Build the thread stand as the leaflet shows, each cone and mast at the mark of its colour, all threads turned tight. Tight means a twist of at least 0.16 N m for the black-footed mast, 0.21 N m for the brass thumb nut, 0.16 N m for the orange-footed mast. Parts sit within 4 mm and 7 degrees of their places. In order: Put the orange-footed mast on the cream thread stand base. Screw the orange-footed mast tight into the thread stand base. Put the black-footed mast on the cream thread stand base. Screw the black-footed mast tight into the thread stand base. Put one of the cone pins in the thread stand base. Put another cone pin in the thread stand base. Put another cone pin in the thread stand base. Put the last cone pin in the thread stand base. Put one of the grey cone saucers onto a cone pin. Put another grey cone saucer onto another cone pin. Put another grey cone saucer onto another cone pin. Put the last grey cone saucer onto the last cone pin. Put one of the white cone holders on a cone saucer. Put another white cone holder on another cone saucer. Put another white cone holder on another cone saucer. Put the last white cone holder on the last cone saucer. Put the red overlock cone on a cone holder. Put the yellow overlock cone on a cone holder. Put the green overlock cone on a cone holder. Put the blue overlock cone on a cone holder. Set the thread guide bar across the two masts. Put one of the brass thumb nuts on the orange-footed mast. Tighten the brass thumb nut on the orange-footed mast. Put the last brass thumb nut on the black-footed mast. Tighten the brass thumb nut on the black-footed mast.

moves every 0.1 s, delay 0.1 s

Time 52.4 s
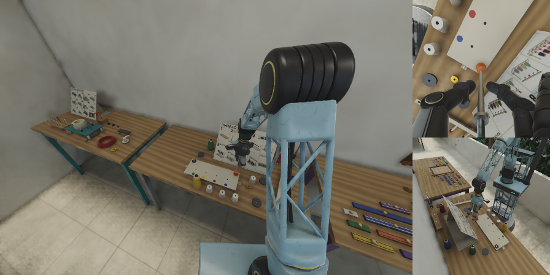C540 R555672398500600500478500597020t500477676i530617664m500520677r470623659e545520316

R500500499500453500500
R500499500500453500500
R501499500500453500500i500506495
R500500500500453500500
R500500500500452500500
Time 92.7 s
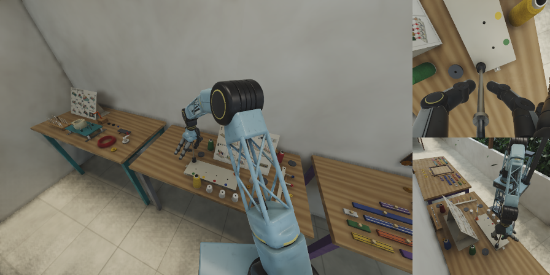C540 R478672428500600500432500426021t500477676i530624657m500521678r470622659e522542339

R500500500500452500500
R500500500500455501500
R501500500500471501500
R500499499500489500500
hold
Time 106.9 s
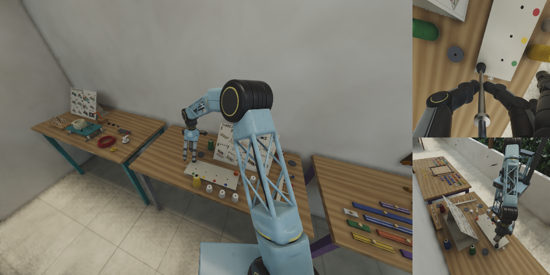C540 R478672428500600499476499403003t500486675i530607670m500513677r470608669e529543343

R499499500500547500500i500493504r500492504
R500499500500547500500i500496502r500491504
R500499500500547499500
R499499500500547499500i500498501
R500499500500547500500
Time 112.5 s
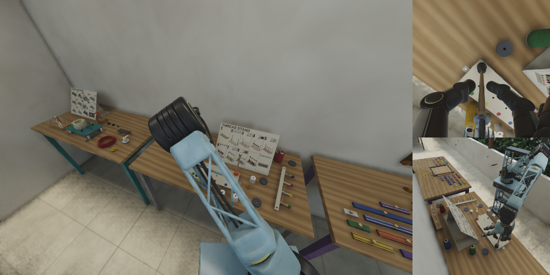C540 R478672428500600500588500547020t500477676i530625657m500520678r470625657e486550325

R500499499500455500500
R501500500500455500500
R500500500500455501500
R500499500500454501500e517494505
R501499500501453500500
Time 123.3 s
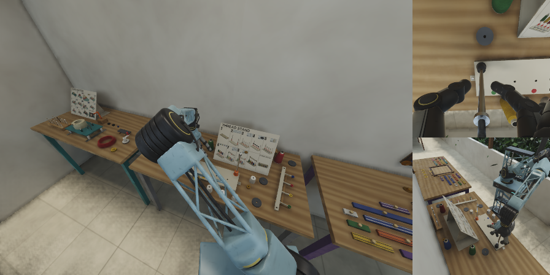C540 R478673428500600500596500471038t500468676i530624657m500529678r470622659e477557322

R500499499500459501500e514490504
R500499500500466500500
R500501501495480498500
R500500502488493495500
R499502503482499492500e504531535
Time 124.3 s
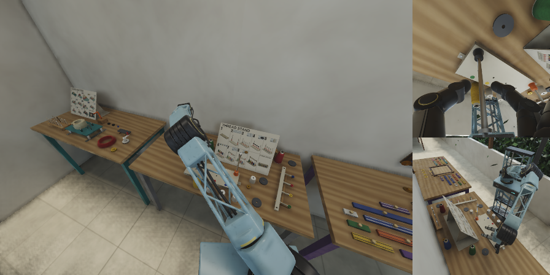C540 R478673429518589459597489521038t500468676i530624657m500529678r470623659e484577345

R500520501488502496500
R500534500494502498500
R500547500
R500546499499500500500
R500537500
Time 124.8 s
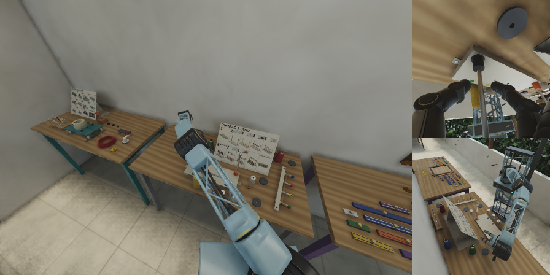C540 R478690429523581446597486520038t500468676i530624657m500529678r470623659e487599358

R500525500
R500518500
R500510500
hold
hold
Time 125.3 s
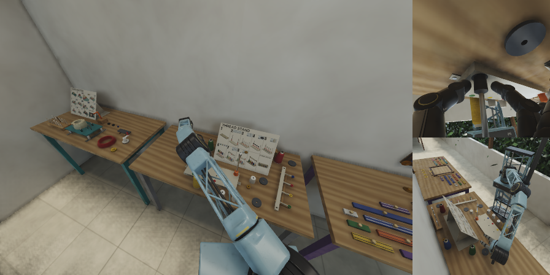C540 R478700429523581446597486521038t500468676i530624657m500529678r470623659e487607360

hold
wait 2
R501499500t500501500m500498500r500502498
Rt500505500m500495500
Rt500508500m500495500
Rt500509500m500495500
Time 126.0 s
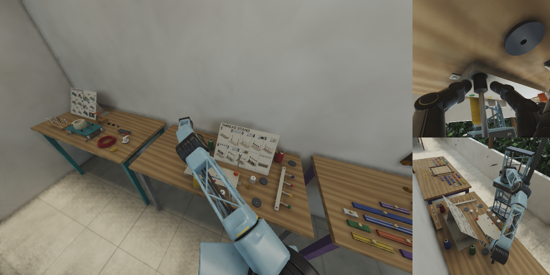C540 R478700429523581446597486521031t500472676i530624657m500526678r470622660e487607360

Rt500504500m500495500
Rt500498500m500495500
Rt500507497i500498502m500489496r500502498
Rt500518493i500496504m500475489r500499501
Rt500528488i500493506m500464481r500495504
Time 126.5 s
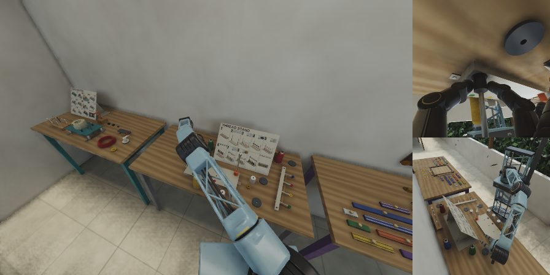C540 R478700429523581446597486521024t500474676i530624657m500521678r470621660e487607360

Rt500528488i500492506m500464481r500492506
R501499500500501500500i500492506m500463480r500492506
R501499500500507500500i500492506r500492506
R502499501500513500500i500492505r500492505
R503499501500518500500i500492505r500494504
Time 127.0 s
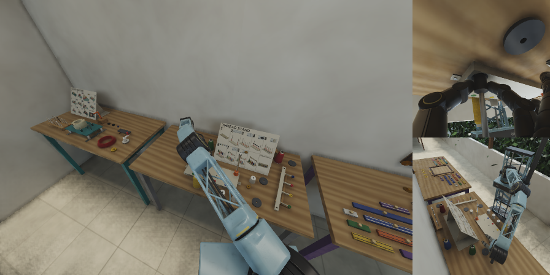C540 R478700429518581444598487511021t500476675i530611667m500520677r470609669e489606361

R503499500500521500500i500492505m500463481
R503499500500523500500i500492505r500496502
R503499500500524500500i500492505r500497502
R503499500500524500500i500492504r500497501
R502499499500523500500r500497501e505486499
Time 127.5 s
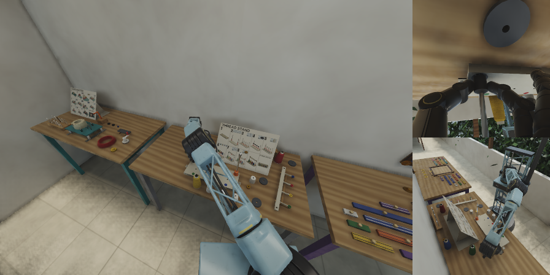C540 R479700429497581442596487476021t500476675i530600674m500520677r470604673e494602362

R502499500500519499500
R501499499500513499500i500498501r500496502
R500499498500507500500r500495502
hold
Rt500527488r500496501
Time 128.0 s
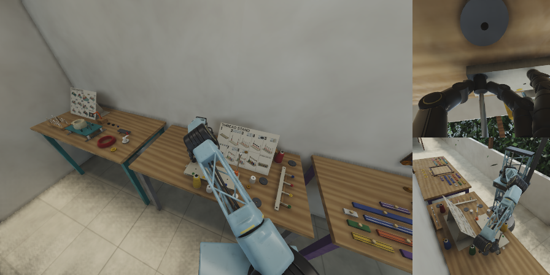C540 R479700429483581444588487454020t500476675i530595676m500519676r470597675e496597362

hold
Rt500521492m500473488
Rt500507498m500490497r500501500
Rt500499500m500500501
Rm500501500r500501500
hold
R499500499t500500499m500500499
Rt500498499m500501499
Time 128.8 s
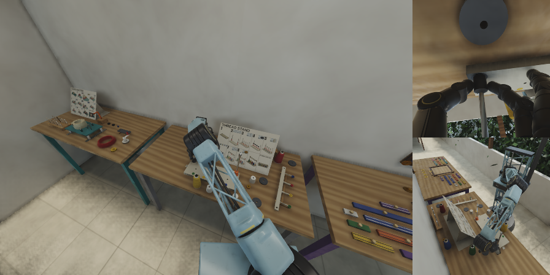C540 R479700429483581444587486453025t500473676i530595676m500522677r470596676e496597362

Rt500494500i500510495m500506500r500510495
Rt500493501i500517491m500507501r500519489
Rt500496501i500520488m500506501r500519488
R500500500500499500500t500499501i500516489r500516489
R500500500500495500500i500513490r500512491
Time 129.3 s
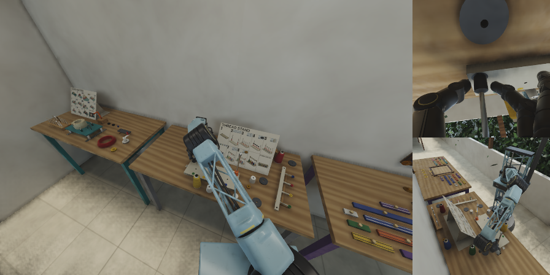C540 R479700429483581444587486453038t500468676i530613667m500529678r470614665e496597362

R499500500500489500500i500509493
R498500501500482500500i500506495r500504496
R498500501500477500500r500502498
R498500500500476500500
R497500499500476500500
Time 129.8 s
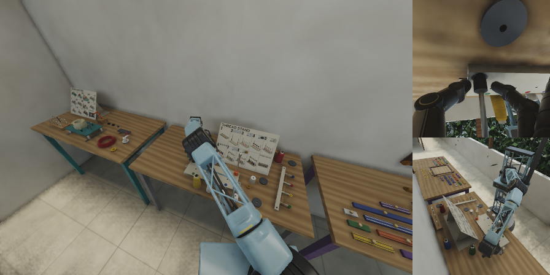C540 R479700429500581441597487481038t500468676i530624658m500530678r470624658e494602363

R498500499500476499500
R498500500500478499500
R498500499500484500500
R499500500500490500500
hold
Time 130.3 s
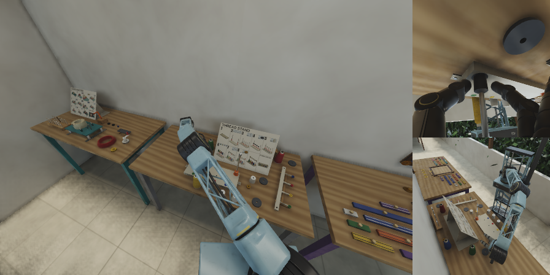C540 R478700429521581445597487518038t500468676i530624658m500530678r470624657e488607360

hold
R500500499501500500500
Rt500503500m500499501
Rt500506500m500496501
Rm500492500
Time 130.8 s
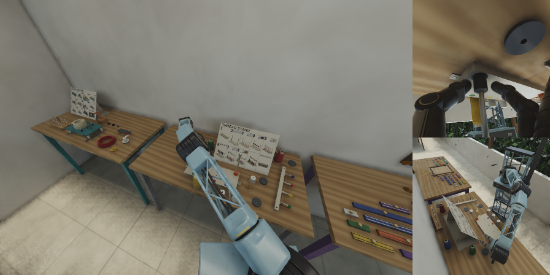C540 R478700429523581446597486520037t500469676i530624658m500529678r470624657e487606360

Rt500506500m500494500
Rt500501500m500494500
Rt500503499m500496499
R501500500t500513495i500498502m500482493r500496504
Rt500523490i500494505m500468484r500493506
R501500500500501500500t500528488i500491507m500462480r500493506
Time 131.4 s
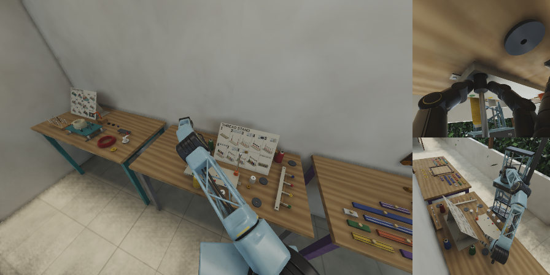C540 R478700429523581446597486520024t500474676i530624658m500521678r470624658e487606360

R501499501500506500500i500491507r500492506
R502499501500512500500t500527488i500492506r500492506
R502499501500517500500i500492505r500492506
R503499501500522500500i500492505r500492505e511495507
R503499500500524500500i500492505r500492505
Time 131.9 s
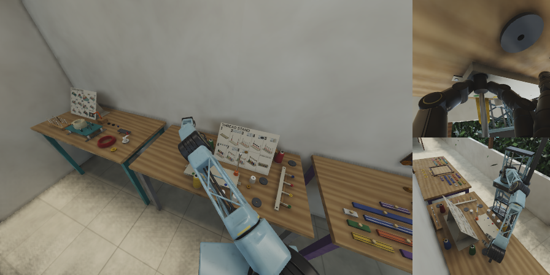C540 R478700429514581444599486505021t500476675i530611668m500520677r470612667e490605361

R503498499500524500500i500492505r500493504
R503498498500524500500i500493504m500464482r500493504
R502498497499523500500
R501499496499518500500t500527488r500495502
R499499496499513500500i500498501m500466483r500496502
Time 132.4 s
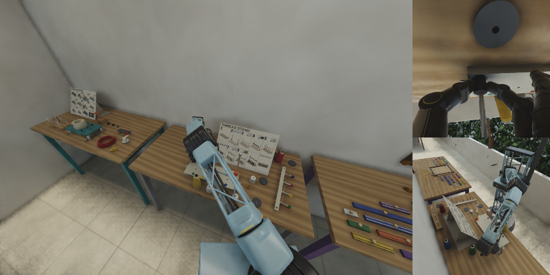C540 R479700430489581443592487464019t500476675i530600674m500518676r470601674e496599363

R498498495500508499500
Ri500498501r500496501
Rt500526489m500465482r500497501
R497499495499500500500
hold
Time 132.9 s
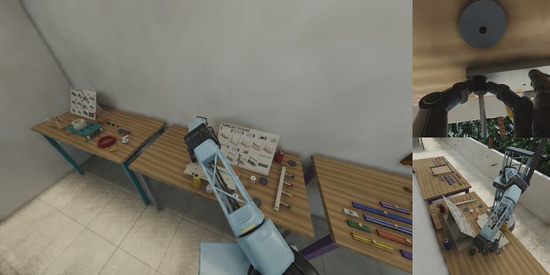C540 R480700430483582445587486453018t500476675i530598675m500518676r470595676e497597362

hold
Rt500520492m500473487
Rt500507498m500490497
Rt500499500m500500501
Rm500501500
hold
Rt500500499m500499499
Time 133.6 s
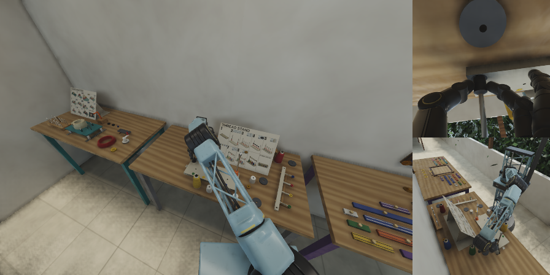C540 R479700430483581444587486453023t500474675i530598676m500521677r470595676e497597363

Rt500498500m500500499
R500499500t500494500i500509495m500505500r500510495
Rt500493500i500516490m500507500r500517491
R501500500t500495501i500520487m500507501r500517490
R501499500t500499501i500515489m500504501r500516489
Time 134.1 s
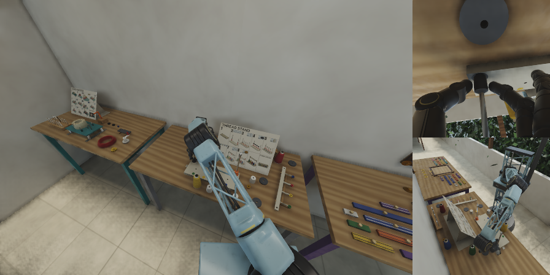C540 R479700429483581444587486453033t500470675i530605671m500526677r470603672e496596362

R502492505i500512491r500514490
R503484511t500501500i500507494r500511492
R506474516r500506495e509502505
R506466519t500502500i500501499m500499500r500502498
R504456514501499500500t500505500i500503497m500495500
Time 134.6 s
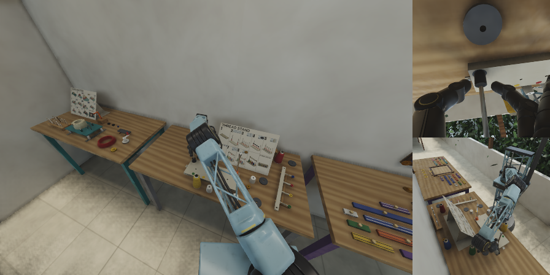C540 R481694434483581444587486453038t500468676i530622660m500530678r470623658e499597364

R502450507502498500500t500505500
R500443501506496498500t500505500m500495500
R499440498510494496500t500504500m500495500
R500438497512492495500t500506498i500503497m500491497r500502498e484454470
R503439498513491495500t500501500i500504496m500499500r500503497e486457468
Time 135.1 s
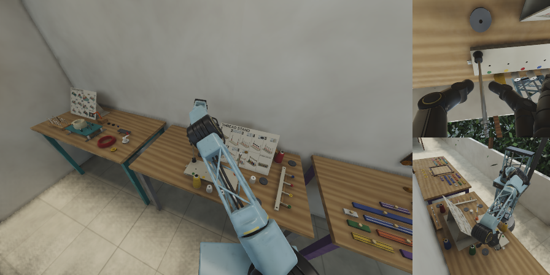C540 R482666437488586451589487457026t500474676i530621661m500524678r470621660e500582358

R510443500514491495500t500503499i500504496m500497499e490457468
R517447500514490496500t500510497i500501499m500487496r500501499
R523458501510484497500t500501500i500505496m500498500r500504496
R528470503506478498500t500498501i500503497m500505502
R535480505503471499500t500495502i500505496
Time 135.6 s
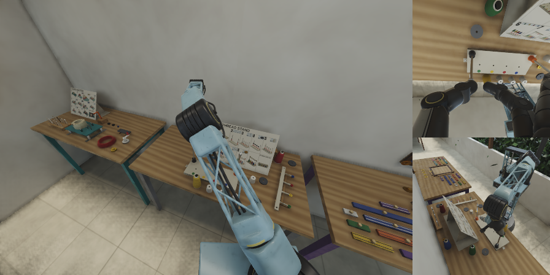C540 R489637438502596472596490473008t500481674i530619662m500513675r470619662e496560343

R542483504501465500500i500505496
R549489505500463500500
R554496506500463500500i500503497
R558499506501463500500e516481491
R560499505501463500500
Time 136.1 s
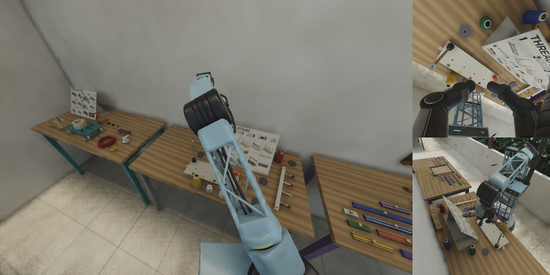C540 R513630441517597480593491535022t500477676i530624657m500522678r470620661e505550339

R560499505501463499500
R561500506501463499500
R561500506501463499500
R560500506500463500500
R559500505500463500500
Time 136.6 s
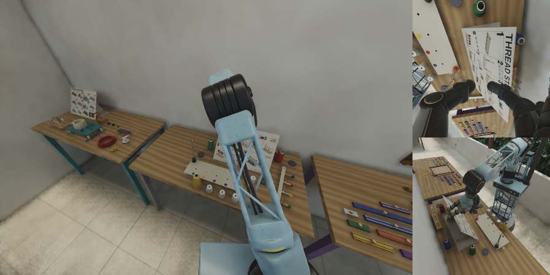C540 R545630445525597496549491587022t500477676i530624657m500522678r470620661e518539334

R559500505501464500500
R556500505501466500500
R554500505501468500500
R552500506501469500500
R550499504501470500500e534493497
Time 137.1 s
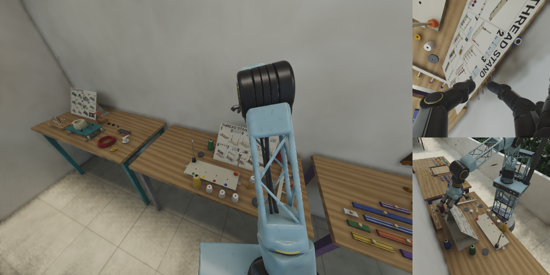C540 R576630448522597511485492599022t500477676i530624657m500522678r470620661e538531331

R549499505501470500500
R548500505500471500500
R548500505500472500500
R547500505501472500500
R547500504501471500500
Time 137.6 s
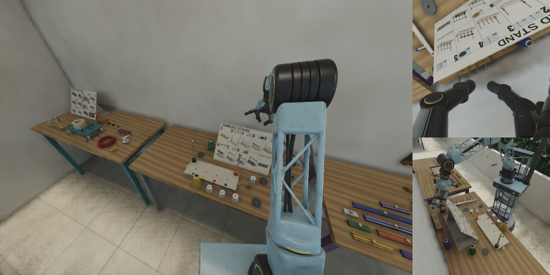C540 R602630451513597521435492576022t500477676i530624657m500522678r470620661e558530331

R548499505501471500500
R550500506500471500500
R550500505500470500500
R550500506501470500500
R548500505501472500500
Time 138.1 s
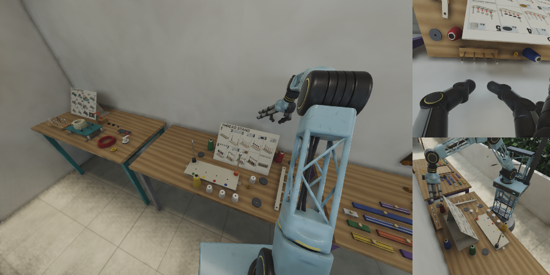C540 R630630454499597524403493524022t500477676i530624657m500522678r470620661e587538335

R539503504500477500500
R526508504500484500500
R514516503501491500500
R505527501e505509507
R502535500500499500500
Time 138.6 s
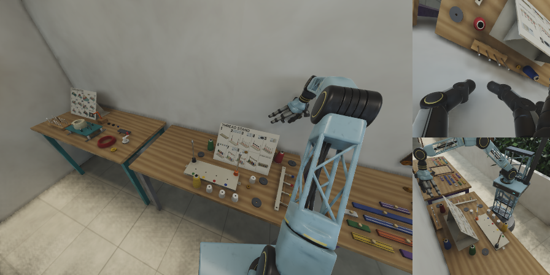C540 R645633456491597523401492493022t500477676i530624657m500522678r470620661e599547339

R499538501
R500538500500499500500
R500537499500498500500
R499537499500498500500
R499536498500497500500
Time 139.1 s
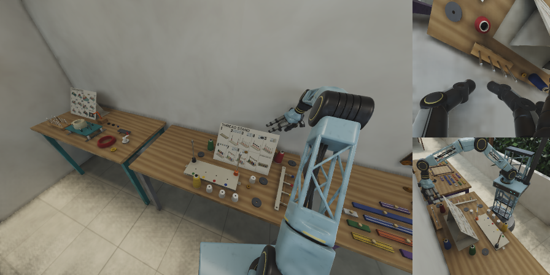C540 R646653456490597522401492490022t500477676i530624657m500522678r470620661e601552343

R499530497500497500500
R499521498500498500500
R499511499
R499503500501499499500
hold
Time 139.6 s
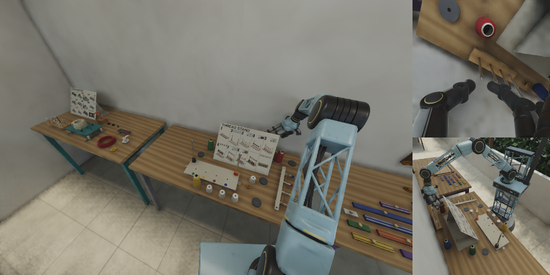C540 R645667455489597522401492486022t500477676i530624657m500522678r470620661e604556344

R500500500500500500500
hold
hold
R500509499500499500500
R499520499500498500500
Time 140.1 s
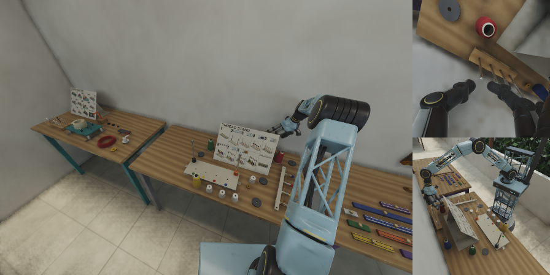C540 R645667456489597522401492486022t500477676i530624657m500522678r470620661e604556345

R499532501499497500500
R498537502499496500500e505518512
R498538503500497500500e504519512
R499536502t500501500m500499500e505518510
R500528500t500502499m500497499e505514507
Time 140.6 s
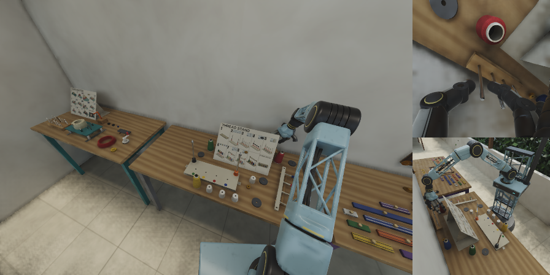C540 R644683456488597520402492480022t500477676i530624657m500522678r470620661e606564349

R500518500t500509497i500496504m500486495r500502498e503508504
R500508500t500502500i500501500m500498500r500505495e501504503
R500502500t500505499i500498502m500493498r500504497
Rt500497502i500501499m500505503r500506495
Ri500501499m500504502
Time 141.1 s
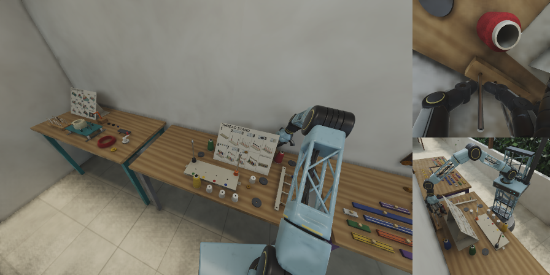C540 R644692456488597520402492480009t500482675i530623658m500514676r470621661e607568351

Rt500497501
Ri500502498
hold
hold
Ri500503497
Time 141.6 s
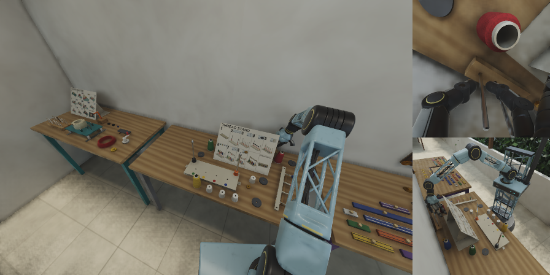C540 R644692456488597521402492480016t500479676i530623659m500518678r470624658e607568351

hold
R499500500
R497500500
hold
hold
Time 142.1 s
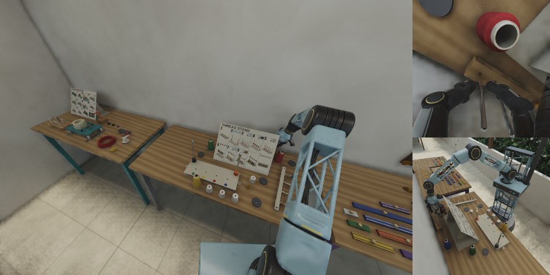C540 R644692456488597521402492480016t500479676i530622659m500518678r470624658e607568351

hold
R501500501t500503500i500502498m500497500
Rt500505500m500495500
hold
Rt500505500i500503497m500495500
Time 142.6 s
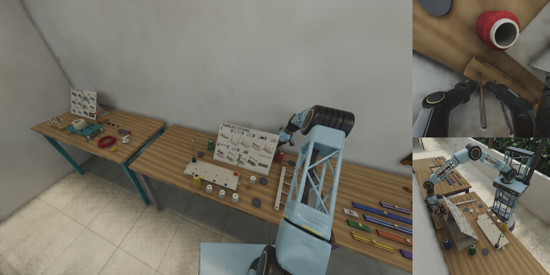C540 R644692457488597521402492480012t500481676i530621660m500516678r470624658e607568351

Rt500505500m500495500
Rt500505500m500495500
Rt500503499m500495498
R500500500t500508496i500500499m500486493r500497503
R500499500t500513493i500496503m500478488r500493506
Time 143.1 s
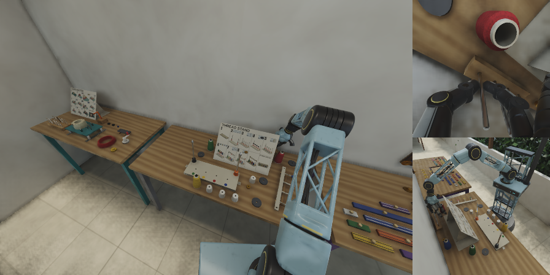C540 R644692457488597521402492480004t500485676i530621661m500512679r470624658e607568352

R500492500t500514493i500494505m500478488r500491508
R500482500t500515493i500495504m500477489r500492506
R501474499t500514494i500496503r500491506
R501469497i500496502r500494504
R502465497500502500500i500497502m500478489
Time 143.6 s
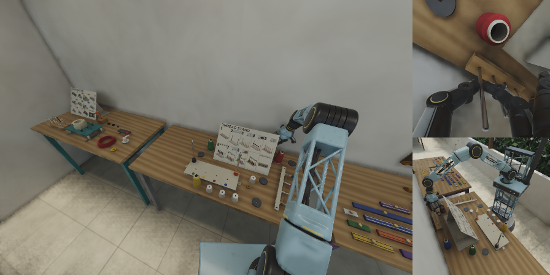C540 R644684456488597521402492480002t500486675i530611668m500511677r470608670e606565350

R502462497500503500500
R502461499500504501500i500495503r500503498
R502462500500505501500i500496502
R502462502500504500500
R502462502500504500500i500497502
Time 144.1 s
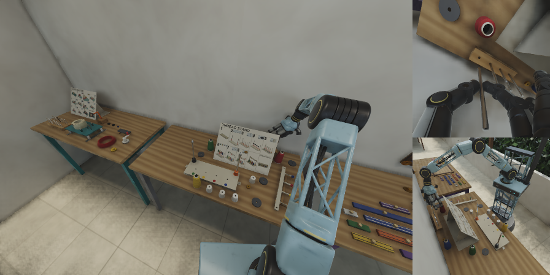C540 R645664456489597522401492487002t500486675i530605672m500511677r470604673e604556344

R501461502500503500500i500495503e491489496
R501462501500502500500
R499461501500502500500i500498501
R500462499
R500461499
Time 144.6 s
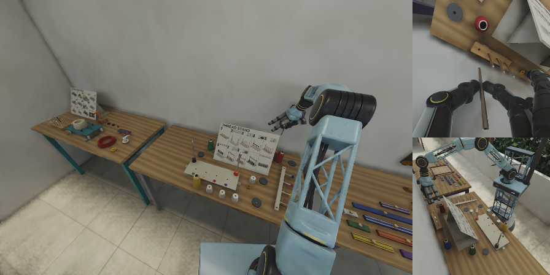C540 R646643457491597523401492492002t500486675i530600674m500511677r470604673e600550341

R499462499
R498467499
R495473499
R483482497
R468490495500501500500
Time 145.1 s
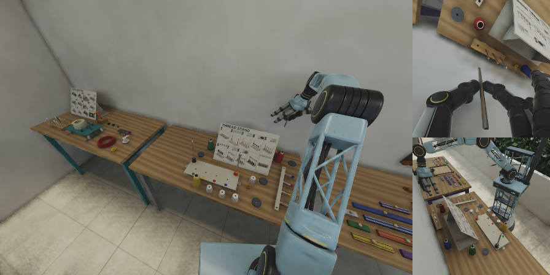C540 R642625456490597523401492492002t500486675i530601674m500511677r470604673e596544337

R453495493
R444495492
R440495490e466476484
R440495490
R440495489499501500500
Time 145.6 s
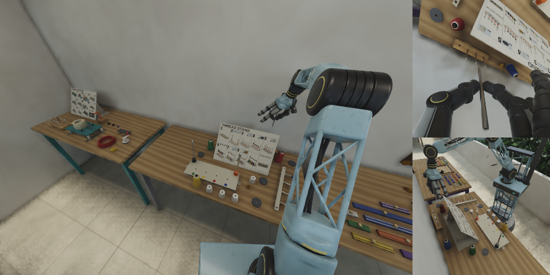C540 R617623452491597523401492493002t500486675i530601674m500511677r470604673e584533330

R441495486
R442495481
R444495477
R446495472
R448495469
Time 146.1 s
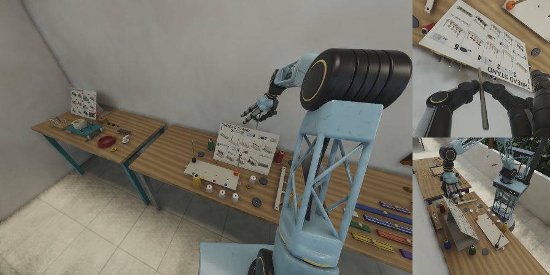C540 R585620442491597523400493494002t500486675i530601674m500511677r470604673e569522318

R452495464499501501500
R456495459
R459495456
R461496453499500500500
R464498451
